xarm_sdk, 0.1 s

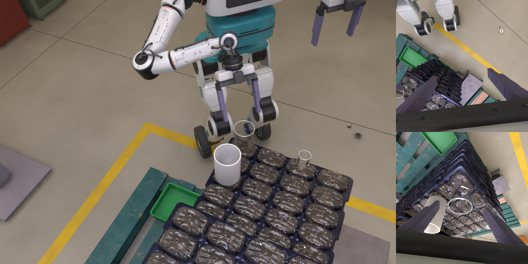R 474 -170 738, 50 -1 -87, 2 100 0, 112. L 397 196 908, 0 0 -100, 0 100 0, 128. Camera 1215 -510 1641, -62 14 -78, 31 95 -7
right.set_servo_cartesian([474.4, -169.9, 738.2, 179.8, 29.8, 179.0])
right.set_gripper_position(744)
left.set_servo_cartesian([397.1, 196.2, 908.5, -180.0, 0.0, 180.0])
left.set_gripper_position(850)

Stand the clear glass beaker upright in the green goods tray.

right.set_servo_cartesian([494.4, -172.6, 698.3, 179.8, 30.0, 179.0])
left.set_servo_cartesian([397.1, 196.2, 908.3, -180.0, 0.0, 180.0])
